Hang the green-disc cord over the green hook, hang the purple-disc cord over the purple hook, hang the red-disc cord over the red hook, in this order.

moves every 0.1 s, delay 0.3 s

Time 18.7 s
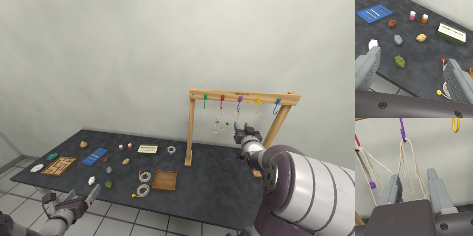C531 R583584378518500598598500482040e547542273 L399637325483540590598494521094e431551260 E490531

hold
hold
hold
hold
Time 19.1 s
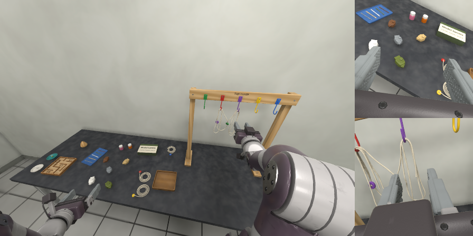C531 R583584378518500598598500482040e547542273 L399637325483540590598494521094e431551260 E490531

hold
hold
hold
hold
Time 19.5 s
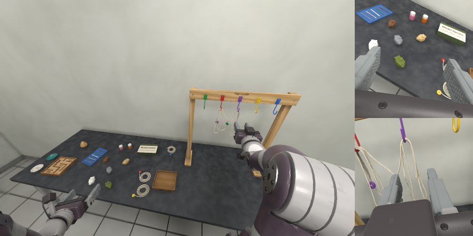C531 R583584378518500598598500482040e547542273 L399637325483540590598494521094e431551260 E490531

hold
hold
R502497504503500500496
R504494510507499499487
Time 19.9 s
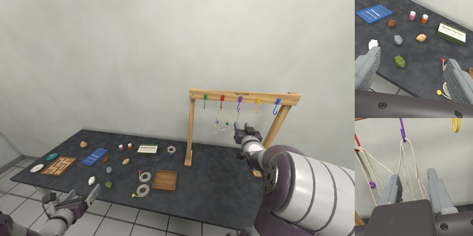C531 R583584378518500598598500482040e547542273 L399637325483540590598494521094e431551260 E490531

R506491516510499498500
R508490520512500498495
R508490522512500498500
R507492523510500498500
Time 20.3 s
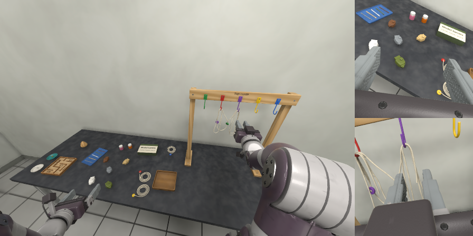C531 R585582382517492598599500483027e550544278 L399637325483540590598494521094e431551260 E490531

R505495521506500499500
R504498519
R502498517
R501498514501500500488
